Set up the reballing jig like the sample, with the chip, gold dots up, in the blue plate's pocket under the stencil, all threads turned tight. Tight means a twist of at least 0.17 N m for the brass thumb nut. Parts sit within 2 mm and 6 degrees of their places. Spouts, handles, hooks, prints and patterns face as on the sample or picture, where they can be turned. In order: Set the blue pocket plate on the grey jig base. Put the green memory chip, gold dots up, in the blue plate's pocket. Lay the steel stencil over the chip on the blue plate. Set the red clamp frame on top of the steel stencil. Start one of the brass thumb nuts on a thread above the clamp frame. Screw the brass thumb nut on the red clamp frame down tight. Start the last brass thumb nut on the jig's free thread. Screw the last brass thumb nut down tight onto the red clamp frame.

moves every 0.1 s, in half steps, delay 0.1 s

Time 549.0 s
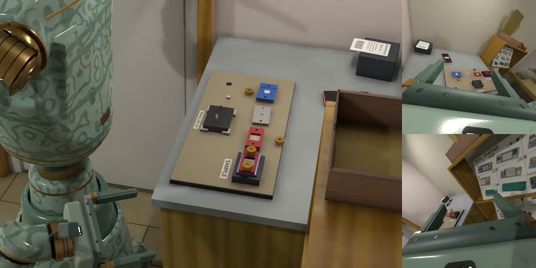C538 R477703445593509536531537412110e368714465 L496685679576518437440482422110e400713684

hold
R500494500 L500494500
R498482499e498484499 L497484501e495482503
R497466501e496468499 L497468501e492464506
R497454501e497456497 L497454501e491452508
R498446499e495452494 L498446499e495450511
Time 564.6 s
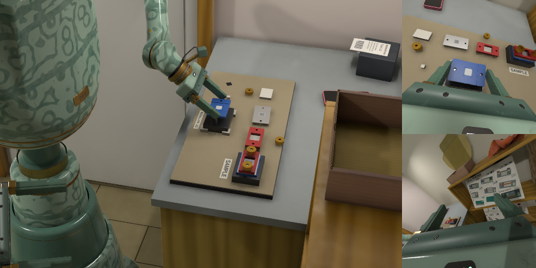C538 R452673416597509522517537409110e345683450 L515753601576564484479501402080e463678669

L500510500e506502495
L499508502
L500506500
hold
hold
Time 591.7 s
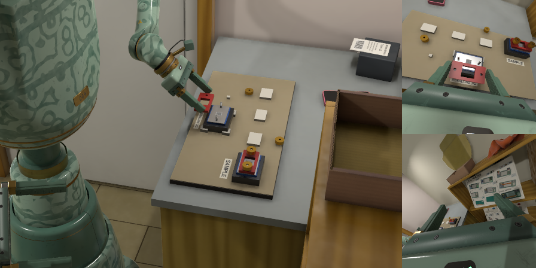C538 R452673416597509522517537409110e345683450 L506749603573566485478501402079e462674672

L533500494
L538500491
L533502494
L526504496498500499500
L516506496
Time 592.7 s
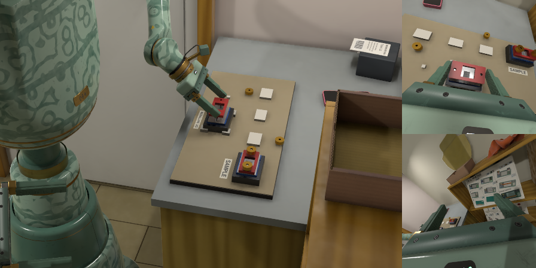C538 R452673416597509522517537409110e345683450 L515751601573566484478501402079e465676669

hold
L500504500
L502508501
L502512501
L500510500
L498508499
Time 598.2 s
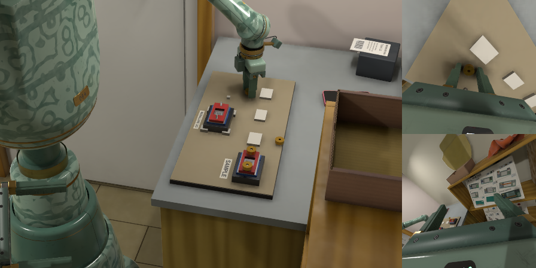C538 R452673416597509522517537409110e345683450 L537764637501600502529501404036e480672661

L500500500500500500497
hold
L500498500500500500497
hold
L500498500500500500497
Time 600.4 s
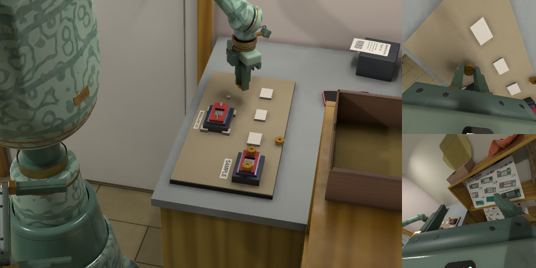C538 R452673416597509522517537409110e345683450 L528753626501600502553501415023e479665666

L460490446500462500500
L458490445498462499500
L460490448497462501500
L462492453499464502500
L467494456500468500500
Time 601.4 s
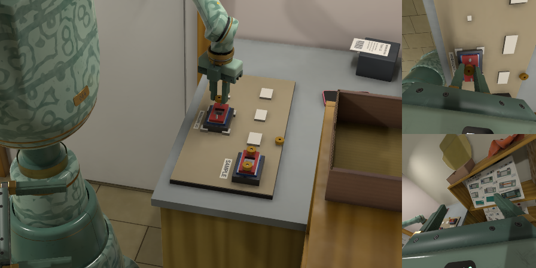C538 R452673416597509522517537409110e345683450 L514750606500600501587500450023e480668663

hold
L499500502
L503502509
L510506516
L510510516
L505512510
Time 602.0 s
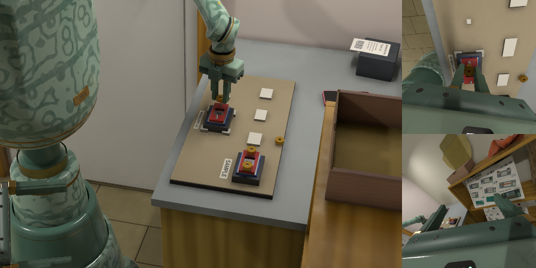C538 R452673416597509522517537409110e345683450 L515752609500600501587500450023e480668664

L501510504
L499508502
L500506500
hold
hold
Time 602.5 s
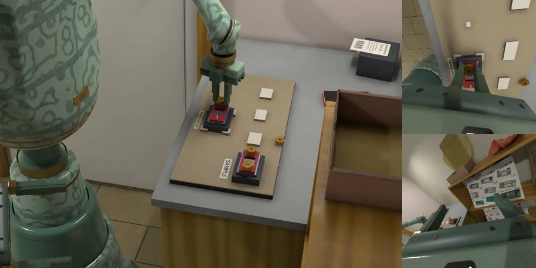C538 R452673416597509522517537409110e345683450 L515754610500600502587501450023e480669663

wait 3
L500500500
L500504500
L500506500
L498506499
hold
L500502500500500500497
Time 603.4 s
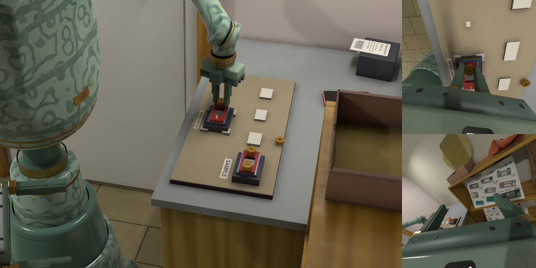C538 R452673416597509522517537409110e345683450 L515755610500600502587500450022e480669663

hold
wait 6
L500502500498542499500
L501502498498584499500
L501502498500606500500
L501502498501608498500
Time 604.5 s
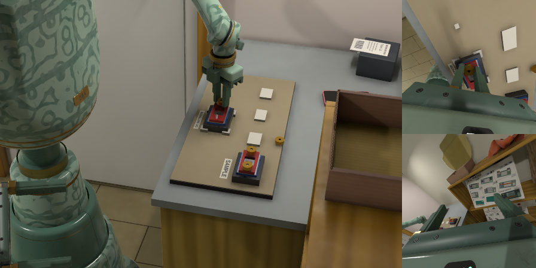C538 R452673416597509522517537409110e345683450 L515755610500600501555501416022e480669663

L501502498498608499500
L501502498498608499500
L501502498498608499500
L501502498498608499500
L501502498498606499500
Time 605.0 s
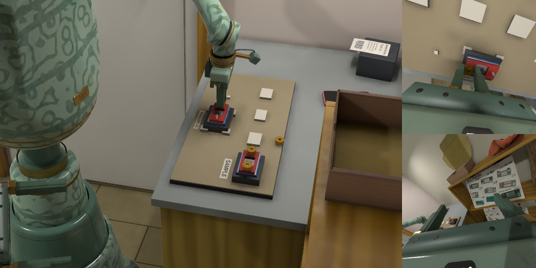C538 R452673416597509522517537409110e345683450 L515755610501600501463501407022e480668663

L501502498498606499500
L501502498498608499500
L501502498498602499500
L501502498498566499500
hold
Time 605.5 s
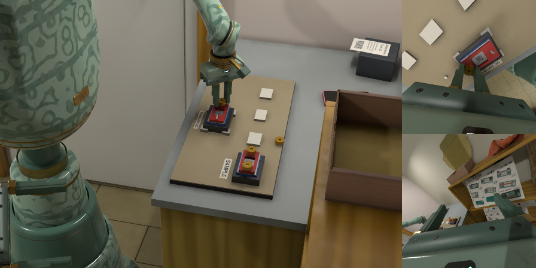C538 R452673416597509522517537409110e345683450 L515755610501600501406501465022e481668663

hold
hold
L500502500500498500509
L500500500500490500500
L500500500498452499500
L500498500498412499500
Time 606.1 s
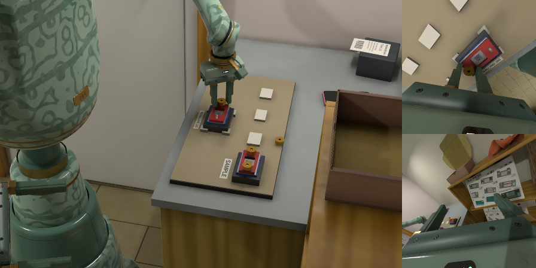C538 R452673415597509522517537409110e345683450 L515755609501600501408501461031e481668663

L499498502500390500500
L500500500500386500500
L500500500500386500500
L498500499500386500500
L500498500500386500500
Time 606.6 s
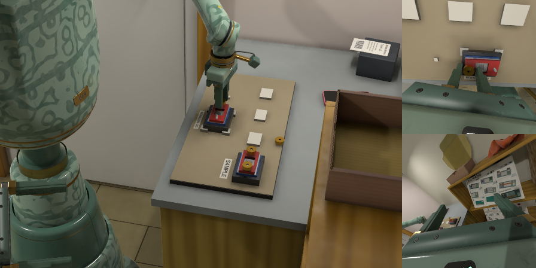C538 R452673415597509522517537409110e345683450 L515755610501600501481501402031e480668663

L500500500500386500500
L500500500500386500500
L498500499500386500500
L500500500500386500500
L499500502500386500500
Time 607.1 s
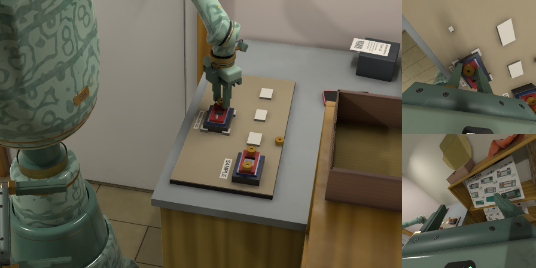C538 R452673416597509522517537409110e345683450 L515755609501600501574500432031e479669663

L499500502500386500500
L500498500500386500500
L500498500500386500500
L500500500500386500500
L498500499500386500500
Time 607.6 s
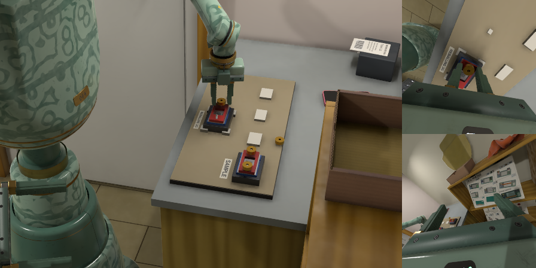C538 R452673416597509522517537409110e345683450 L515755610501600501596499527031e479670663

L500500500500386500500
L500500500500386500500
L499500502500386500500
L497498501500386500500
L500498500500386500500
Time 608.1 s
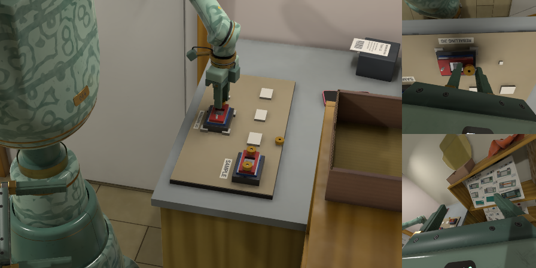C538 R452673416597509522517537409110e345683450 L515755610500600502527498596031e478671663

L500500500500386500500
L500500500498386499500
L500500500498386499500
L500498500500386500500
L498500499500386500500
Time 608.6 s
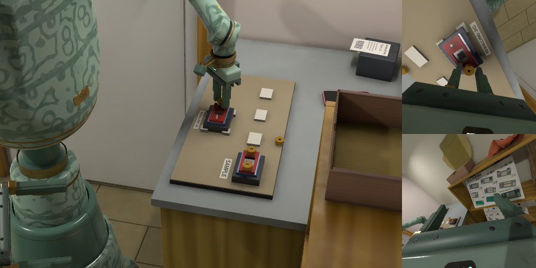C538 R452673416597509522517537409110e345683450 L515755610500600501425500566031e477672664

L498500499500394500482
L500500500500430500500
L500498500500476500500
L500498500500538500500
L500500500500586500500
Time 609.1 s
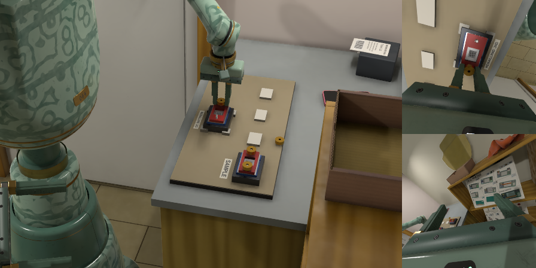C538 R452673416597509522517537409110e345683450 L515755610501600501403500523022e477673664

L500500500500610500500
L500498500500614500500
L500500500500614500500
L500500500500614500500
L500500500500614500500
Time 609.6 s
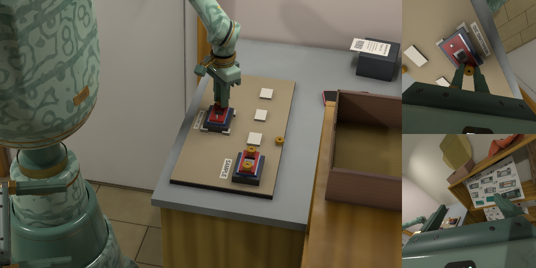C538 R452673416597509522517537409110e345683450 L515755610500600501465499594022e478672663

L500500500500614500500
L500500500500616500500
L500500500500616500500
L500500500500614500500
L500500500500614500500
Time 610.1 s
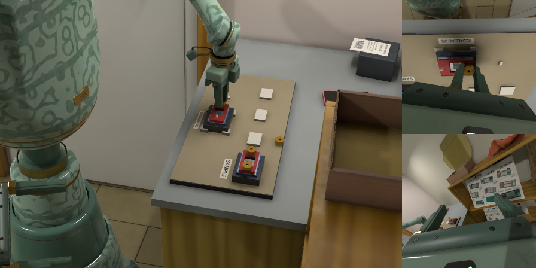C538 R452673416597509522517537409110e345683450 L515755610500600501562499578022e478671663

L500500500500614500500
L500500500500614500500
L500500500500614500500
L500500500500616500500
L501500498500616500500
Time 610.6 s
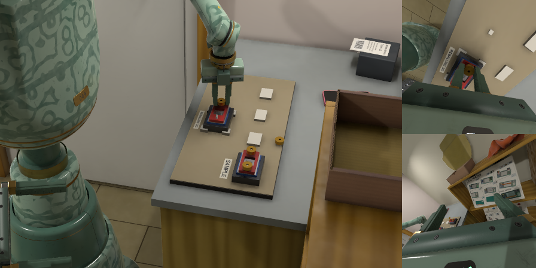C538 R452673416597509522517537409110e345683450 L515755610501600502599500488022e479670663

L501500498500614500500
L500500500500614500500
L500500500500614500500
L500500500500614500500
L500500500500614500500
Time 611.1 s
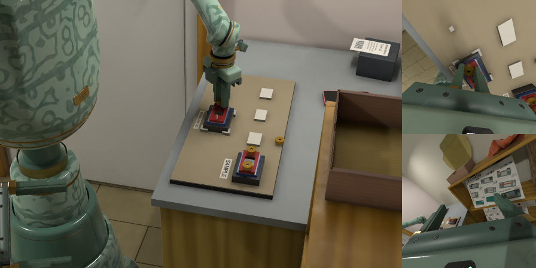C538 R452673415597509522517537409110e345683450 L515755610501600501531501405022e480669663

L500500500500614500500
L500498500500614500500
L500498500500616500500
L500500500500616500500
L500500500500614500500
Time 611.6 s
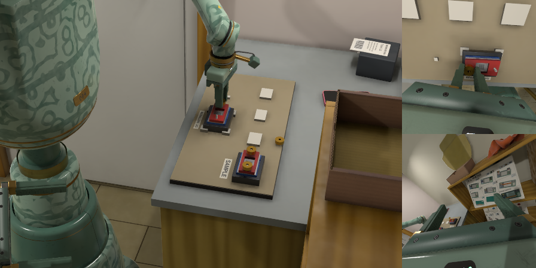C538 R452673416597509522517537409110e345683450 L515755610501600501435501424022e480668663

L500500500500606500500
L500500500500570500500
hold
hold
hold
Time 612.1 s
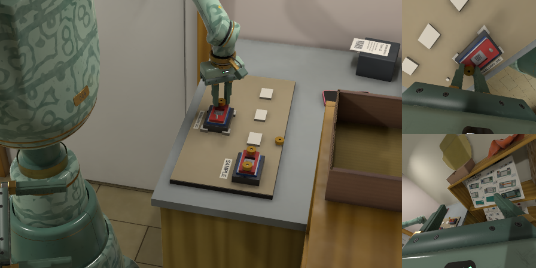C538 R452673416597509522517537409110e345683450 L515755610501600501406501466022e481668663

L500498500500498500510
L500498500500488500509
L500500500500450500500
L500500500500412500500
L500500500500392500500
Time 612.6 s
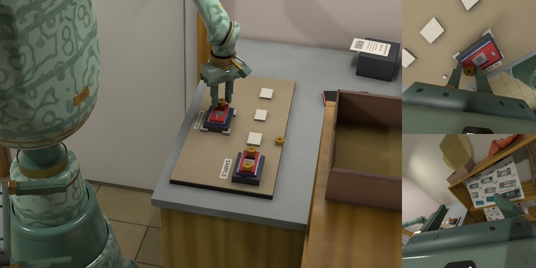C538 R452673416597509522517537409110e345683450 L515755609501600501422501437031e480668663

L499500502500386500500
L500500500500386500500
L500498500500386500500
L498500499500386500500
L498500499500386500500
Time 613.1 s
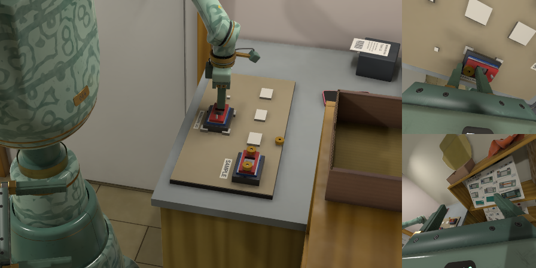C538 R452673416597509522517537409110e345683450 L515755610501600501523501403031e480669663

L500500500500386500500
L500498500500386500500
L500500500500386500500
L500500500500386500500
L499500502500386500500
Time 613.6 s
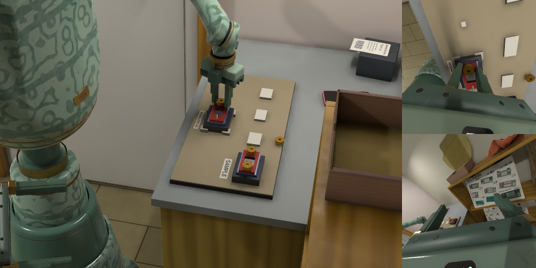C538 R452673416597509522517537409110e345683450 L515755609501600501591499459031e479670663

L499498502500386500500
L500498500500386500500
L500500500500386500500
L500500500499386502500
L500500500499386502500
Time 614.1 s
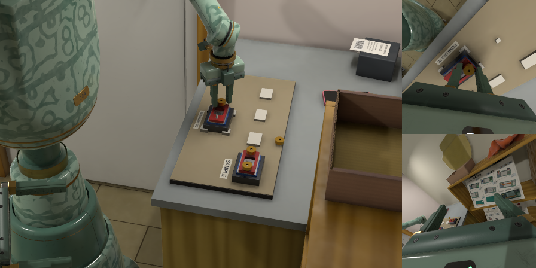C538 R452673416597509522517537409110e345683450 L516755610500600501576499565031e478671663

L498500499500386500500
L498500499500386500500e502498501
L500498500500386500500
L502498501500386500500
L499500502500386500500
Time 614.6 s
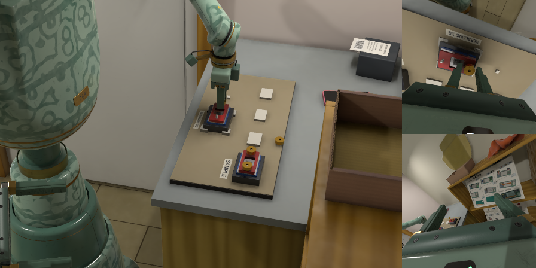C538 R452673415597509522517537409110e345683450 L515755609500600501495499600031e478671663

L497500501500386500500
L500498500500386500500
L500500500500386500500
L500500500500386500500
L498500499500394500482
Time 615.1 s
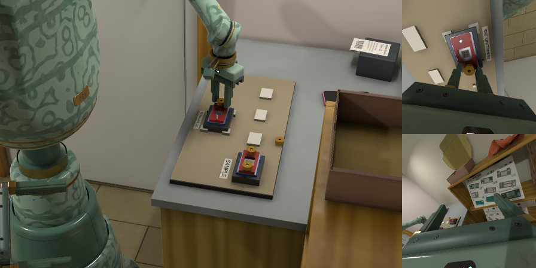C538 R452673416597509522517537409110e345683450 L515755610500600501408500539030e477672664

L499498497500430500500
L500500500500476500500
L500500500498538499500
L500500500500586500500
L500500500500610500500
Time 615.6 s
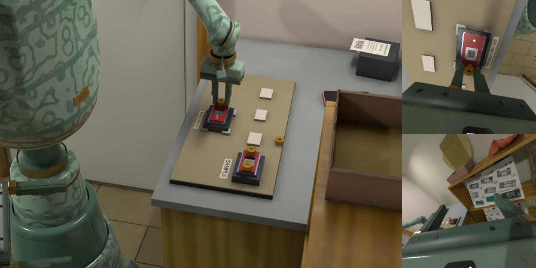C538 R452673415597509522517537409110e345683450 L515755610500600501411500546023e477672663

L500500500500614500500
L500500500500614500500
L500500500500614500500
L500500500500616500500
L500500500500616500500
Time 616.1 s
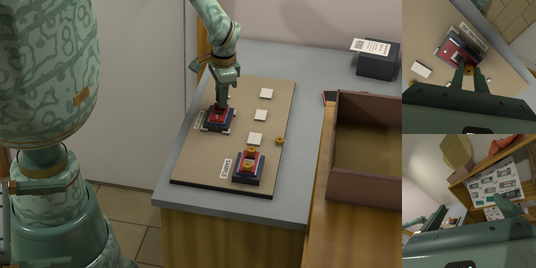C538 R452673416597509522517537409110e345683450 L515755610500600501504499600023e478671663

L500500500500614500500
L500500500500614500500
L500500500500614500500
L500500500500614500500
L500500500500614500500
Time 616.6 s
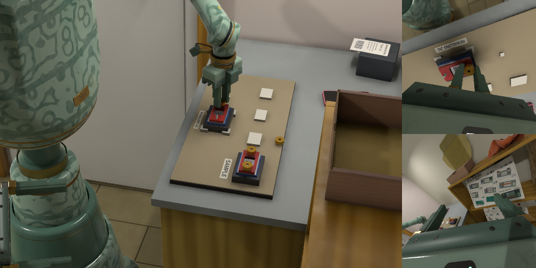C538 R452673416597509522517537409110e345683450 L515755610501600502587499549023e479670663

L500500500500616500500
L500500500500616500500
L500500500500614500500
L500500500500614500500
L500500500500614500500
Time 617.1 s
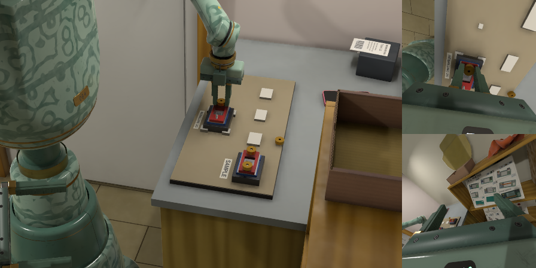C538 R452673416597509522517537409110e345683450 L515755610501600501591500459023e479670663

L500500500500614500500
L500500500500616500500
L500500500500616500500
L500500500500614500500
L500500500500614500500
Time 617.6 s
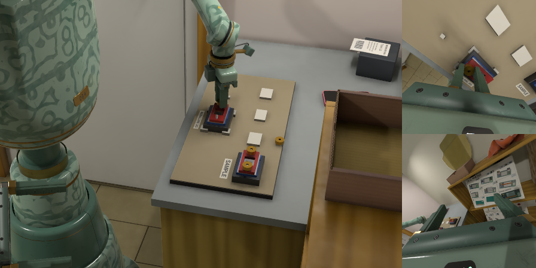C538 R452673416597509522517537409110e345683450 L515755610501600501512501401023e480669663

L500500500500614500500
L500500500500614500500
L500500500500614500500
L500500500500616500500
L500500500500608500500
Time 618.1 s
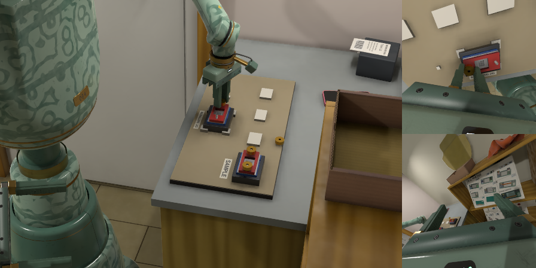C538 R452673416597509522517537409110e345683450 L515755610501600501416501446023e481668663

L500500500500570500500
hold
hold
hold
L500500500500498500510
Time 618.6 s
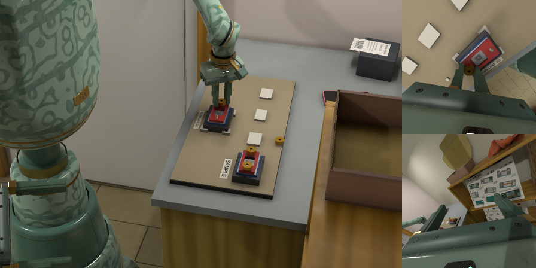C538 R452673416597509522517537409110e345683450 L515755610501600501406501465029e481668663

L500500500500488500509
L500500500500452500500
L500498500500412500500
L500498500500390500500
L500500500500386500500
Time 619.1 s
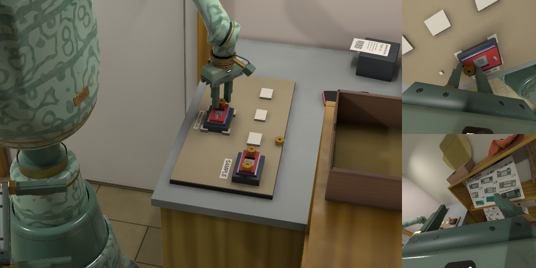C538 R452673416597509522517537409110e345683450 L515755610501600501437501422032e480668663

L500500500500386500500
L499500502500386500500
L500500500500386500500
L500500500500386500500
L498500499500386500500
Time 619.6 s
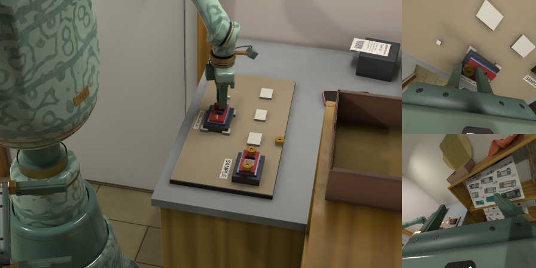C538 R452673416597509522517537409110e345683450 L516755610501600501543500410032e480669663

L498500499500388500500
L500498500500388500500
L500498500500386500500
L499500502500386500500
L499500502499386502500
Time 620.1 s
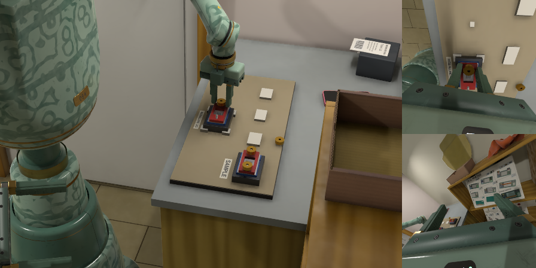C538 R452673416597509522517537409110e345683450 L515755610501600501599499489032e479670664

L500500500499386502500
L500500500500386500500
L500500500500386500500
L500498500500386500500
L498498499500386500500
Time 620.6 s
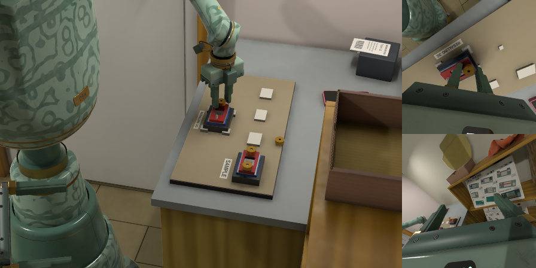C538 R452673416597509522517537409110e345683450 L516755610501600501569499572032e478671663

L498500499500386500500
L500500500499386502500
L500500500499386502500
L500500500500386500500
L498500499500386500500
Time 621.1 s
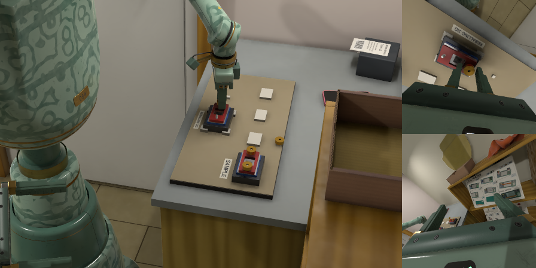C538 R452673416597509522517537409110e345683450 L515755610500600501474499597032e478672663

L500498500500386500500
L500498500500388500500
L500500500500388500500
L500500500500394500481
L500500500500428500500
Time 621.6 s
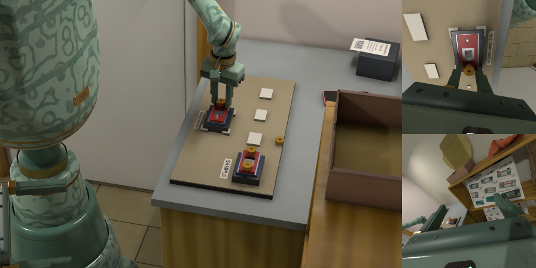C538 R452673416597509522517537409110e345683450 L515755609500600501405500531024e477673663

L500498500500476500500
L499500502500538500500
L499500502500586500500
L499500502500610500500
L500500500500614500500
